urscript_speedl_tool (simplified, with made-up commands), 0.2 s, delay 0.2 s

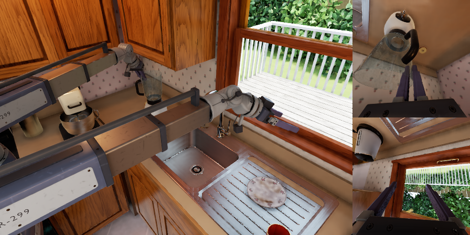R 340 442 616, 85 50 15, -17 0 98, 80. L -215 525 1215, 21 85 49, -95 6 29, 8. Camera 1582, -3 55 83, 100 5 0

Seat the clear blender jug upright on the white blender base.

right: speedl(in_tool([0.000, 0.000, 0.000, 0.00, 0.00, 0.00]), a=5)
right: rq_move(0)
left: speedl(in_tool([0.001, 0.001, 0.002, 0.00, 0.02, 0.00]), a=5)
left: rq_move(255)
